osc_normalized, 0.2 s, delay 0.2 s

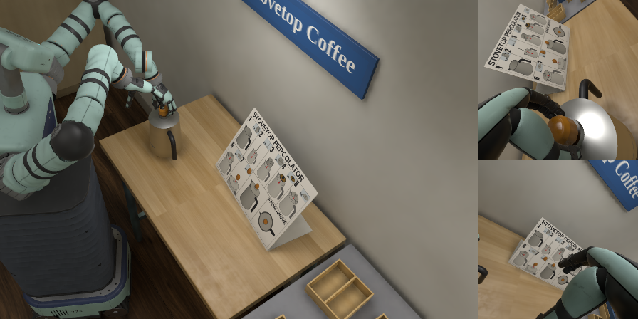R 404 -10 437, 0 0 -100, 100 0 0, 81, tips 13 -10 103, 18 89 104, 3 90 105. L 449 197 209, -14 6 -99, -85 50 15, 42, tips 13 -12 104, 20 -66 105, 5 -67 105. Base. Camera 491 -1012 1390, 14 62 -77, 99 -13 7

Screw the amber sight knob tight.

[0.003, -0.001, -0.001, 0.000, 0.000, 0.000, -1.00, 0.000, 0.000, 0.000, 0.000, 0.000, 0.000, 0.000, 0.000, 0.000, 0.007, 0.002, -0.001, -0.003, -0.001, 0.639, -0.05, 0.000, 0.000, 0.000, 0.000, 0.000, 0.000, 0.000, 0.000, 0.000, 0.000, 0.000, 0.000]
